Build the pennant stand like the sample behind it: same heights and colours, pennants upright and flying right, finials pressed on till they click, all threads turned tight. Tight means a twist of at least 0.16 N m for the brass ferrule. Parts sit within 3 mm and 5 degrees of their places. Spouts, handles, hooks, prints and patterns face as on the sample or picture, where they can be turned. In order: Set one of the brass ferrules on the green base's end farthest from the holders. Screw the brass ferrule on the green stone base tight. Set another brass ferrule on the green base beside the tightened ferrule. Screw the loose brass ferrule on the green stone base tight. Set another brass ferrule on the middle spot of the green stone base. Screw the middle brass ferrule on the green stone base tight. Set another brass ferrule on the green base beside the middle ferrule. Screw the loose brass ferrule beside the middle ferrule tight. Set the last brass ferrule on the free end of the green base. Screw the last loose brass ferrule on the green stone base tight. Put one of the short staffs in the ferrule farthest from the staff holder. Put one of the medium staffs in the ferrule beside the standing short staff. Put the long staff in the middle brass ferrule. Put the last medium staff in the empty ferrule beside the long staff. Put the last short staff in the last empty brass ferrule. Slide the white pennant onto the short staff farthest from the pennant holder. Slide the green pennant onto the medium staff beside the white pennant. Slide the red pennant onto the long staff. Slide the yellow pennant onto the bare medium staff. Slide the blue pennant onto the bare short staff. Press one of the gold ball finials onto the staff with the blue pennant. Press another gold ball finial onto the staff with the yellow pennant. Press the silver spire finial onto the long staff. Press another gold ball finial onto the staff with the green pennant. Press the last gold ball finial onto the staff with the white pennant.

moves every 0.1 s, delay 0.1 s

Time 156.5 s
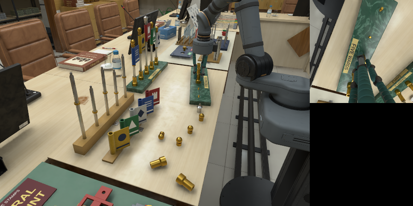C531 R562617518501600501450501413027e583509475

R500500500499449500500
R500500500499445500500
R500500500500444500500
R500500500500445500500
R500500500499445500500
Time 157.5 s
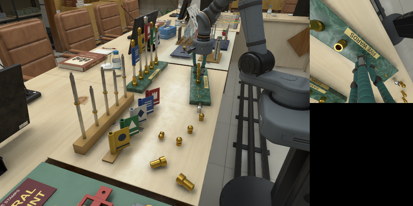C531 R562617518500600501600500492026e588508479

R500500500499444500500
R500500501499444500500
R500500501499445500500e508500507
R500500500500445500500
R500500500500445500500
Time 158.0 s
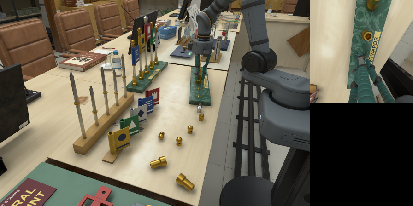C531 R562617518500600501558499581026e592508482

R500500499499444499500
R500500500499444499500
R500500500499445500500
R500500500499445500500
R500500500500445500500
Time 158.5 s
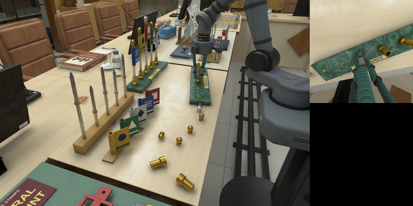C531 R562617518500600500470500595026e594508483

R500500501500446500500
R500500500500453500500
R500500500499464500500
R500500500499480500500
R500500500500493500500
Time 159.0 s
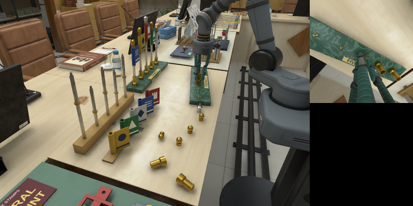C531 R562617518500600500409500542026e596508485

hold
hold
R500500500500503500485
R500500500500508500500
R500500500500518500500
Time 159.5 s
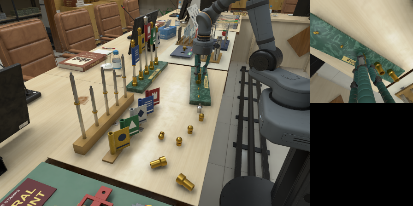C531 R562617518500600500410500543025e596508485

R500500499500529500500
R500500499500542500500
R500500499500551500500
R500500499500555500500
R500500499500555500500
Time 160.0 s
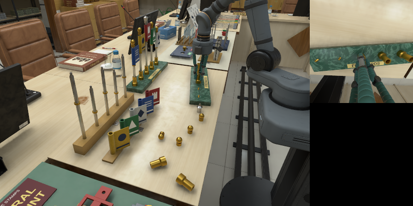C531 R562617518500600501458500591021e595508484

R500500499500556500500
R500500499501556501500
R500500499501555501500
R500500499500555500500
R500500499500555500500
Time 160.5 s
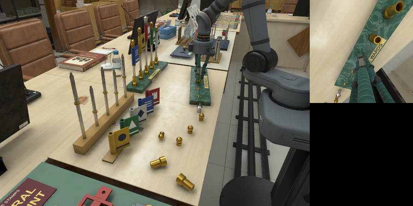C531 R562617518500600501556499583021e592508482

R500500499500556500500
R500500499501556500500
R501500499501555500500
R501500499501555501500
R501500499501556500500
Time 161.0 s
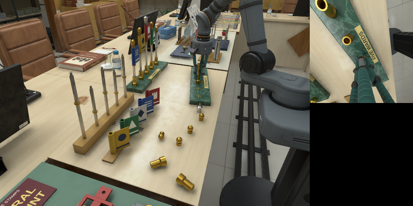C531 R562617518500600500599500485021e588508479

R501500499501556500500
R501500499500555500500
R501500499500555500500
R501500499500555500500
R501500499500550500500
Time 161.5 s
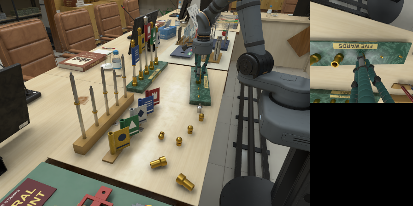C531 R562617518500600500539500408021e585509477

R501500499501543500500
R501500499501535500500
R501500499500530500500
R501500499500526500500
R501500499500523500500
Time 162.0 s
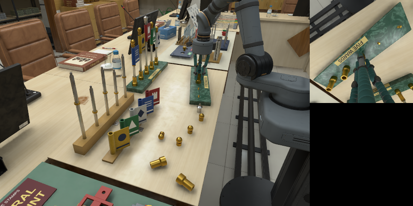C531 R562617518500600500482500402021e584509476

R501500499500519500500
R501500499500515500500
R501500499500512500500
R501500499500509499500
R501500499500507499500
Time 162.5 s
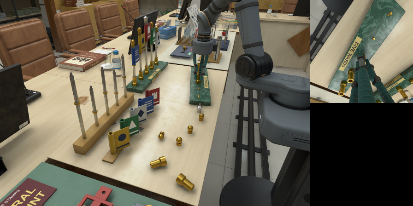C531 R562617519500600501454500411020e584509475

R501500499500506500500
R501500499500504500500
R501500499500503500500
R501500499500503499500
hold
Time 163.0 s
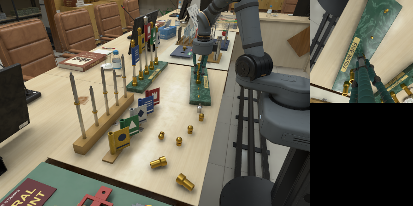C531 R562617518500600501447501415020e583509475

R501500499499502500500
hold
hold
R501500499500502499500
R501500499500503499500
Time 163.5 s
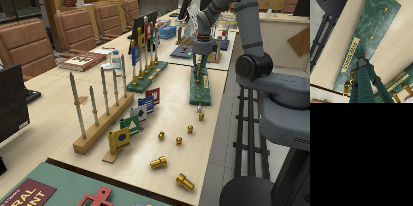C531 R562617519500600501446500416020e583509475

R501500499500504500500
R501500499500504500500
R501500499500503500500
R501500499500503500500
hold
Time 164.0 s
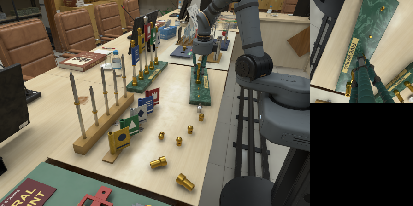C531 R562617518500600501441501419021e583509475

hold
R501500499499501499515
hold
hold
hold
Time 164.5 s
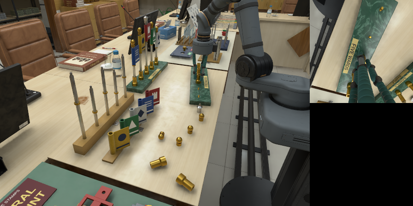C531 R562617518501600500440500420035e583510475

hold
hold
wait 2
R500490500
R500478500500499500506
R500464499500495500500e513491488
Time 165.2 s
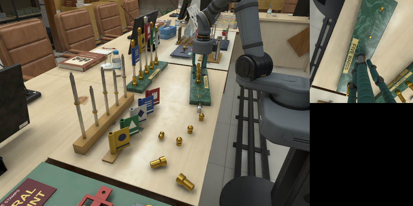C531 R562615518501600500440501420036e584508473

R498458496500489500500
R493468483500483500500
R485484467499478500500
R480497454499475500500
R478503450500475500500
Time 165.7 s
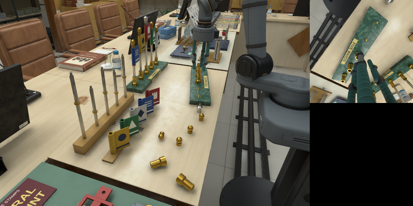C531 R559600511500600501460501408042e588505464

R478506449500475500500
R477506448499475500500
R478506448499476499500
R478506449499476499500
R478505448499475500500
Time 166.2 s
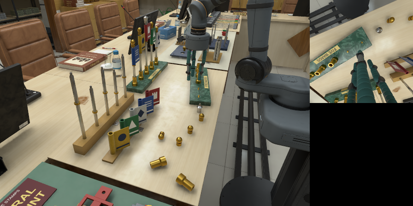C531 R546603481501600501510501400042e586503446

R478505449499476501500
R478506449499476500500
R477506448499476500500
R477506448499476500500
R478505449499476501500
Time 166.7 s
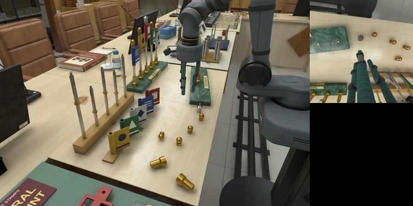C531 R534606453501600501553500415042e581504435

R478505449499476501500
R477506449499475501500
R477506448499475500500
R478506448499476500500
R478505449499476501500
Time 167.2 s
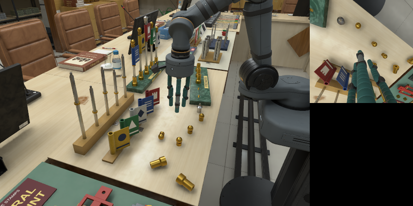C531 R522609426501600501585500447042e571506424

R478505449499476501500
R477506449499476501500
R477506449500476501500
R477506449500476500500
R478505449499476500500
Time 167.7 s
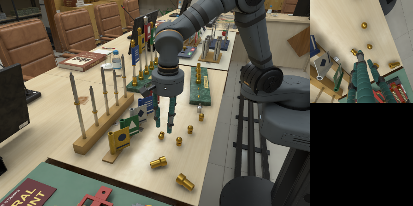C531 R510612398501600501600500490042e558513410

R478506451499476501500
R479505454499478501500
R483504463499483501500
R488503475499488501500
R494501487499493501500
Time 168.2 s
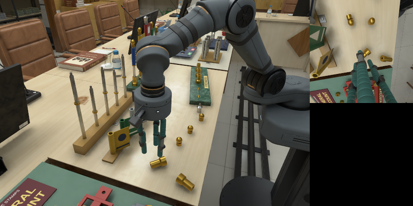C531 R499615375501600501596499528042e549522397

R497500495
hold
hold
hold
hold
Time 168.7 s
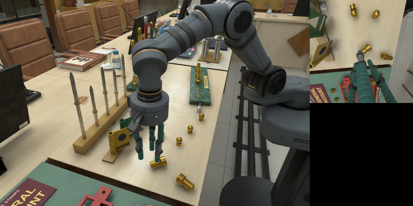C531 R498615372500600500595500532042e549523396

R500504500
R499510500
R499518501
R499522501
R500521501499500500500
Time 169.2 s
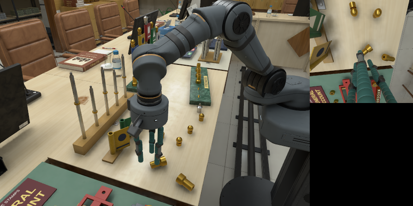C531 R498620373500600500595500532042e547525396

R500518500
R500513500
R500509500
R500505500
hold
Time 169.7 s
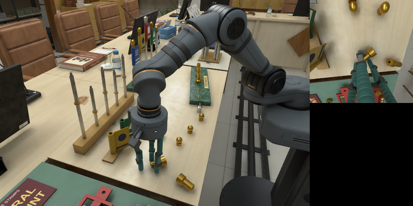C531 R498628373500600500595500532042e545527395

hold
R500500500500500500484
hold
hold
hold
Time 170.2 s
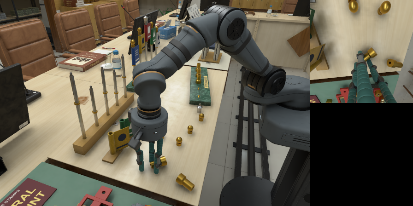C531 R498628373500600500595500532034e545527395

hold
hold
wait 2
R501497500
R502495501
R503492501
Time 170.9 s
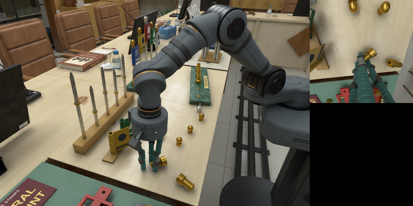C531 R498627373500600500595500532027e546526396

R505490502
R508489502499500502500
R510488503498500505500
R511489504498500508500
R512491505497500510500
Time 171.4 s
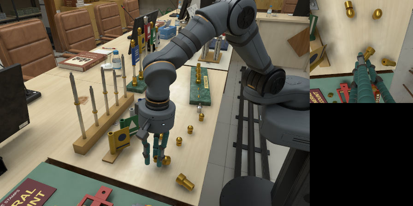C531 R502622374492600497594508532027e553518399

R514493505496500511500
R515495505496500511500
R514497505497500510500
R513499504497500508500
R511501503498500504500
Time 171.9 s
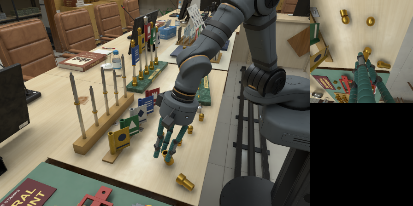C531 R509619377474596491591528531027e566510404

R508502502499500502512
R504501501
hold
hold
hold
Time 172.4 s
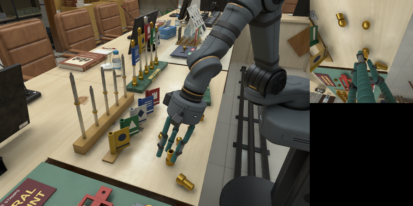C531 R512620377471595489590531530039e570508405

hold
hold
R500502501501500498500
R501503501502500495500
R502504501504500491500
R503505501505500488500
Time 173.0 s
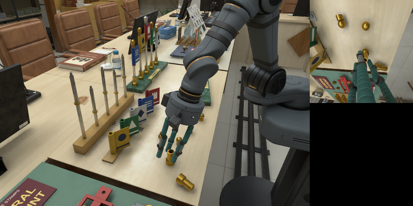C531 R512620378476597492592526531039e569509404

R503506501505500486500
R503506501504500487500
R503504501503500490500
R503502501502500493500
R501501501501500496500
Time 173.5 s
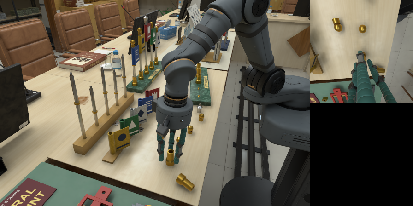C531 R514623378497600499595503532039e559514401

hold
hold
R500500500500500500500
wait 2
R501501500
R503501500500500500474
